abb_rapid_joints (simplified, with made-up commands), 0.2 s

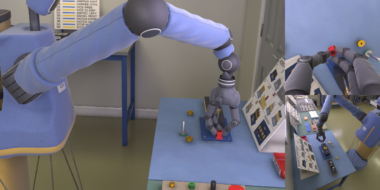R joints 126 30 -126 100 -69 29 7, 786 -192 71, -3 1 -100, -85 52 3, 5, tips 0 -16 176, 15 17 178, -15 6 176. Torso joints 506. Base. Camera 500 -1492 680, -1 94 -34, 100 1 1
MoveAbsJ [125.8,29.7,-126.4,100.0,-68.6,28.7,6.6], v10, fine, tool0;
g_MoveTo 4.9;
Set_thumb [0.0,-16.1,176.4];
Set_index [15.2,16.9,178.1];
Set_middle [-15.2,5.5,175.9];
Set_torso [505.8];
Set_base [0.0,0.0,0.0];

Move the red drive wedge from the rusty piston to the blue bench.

MoveAbsJ [124.8,29.9,-126.7,100.6,-67.7,27.3,7.2], v80, fine, tool0;
g_MoveTo 0.0;
Set_thumb [0.0,-11.7,174.9];
Set_index [15.2,9.3,175.3];
Set_middle [-15.2,5.2,175.8];
Set_torso [506.6];
Set_base [0.1,-0.2,0.0];
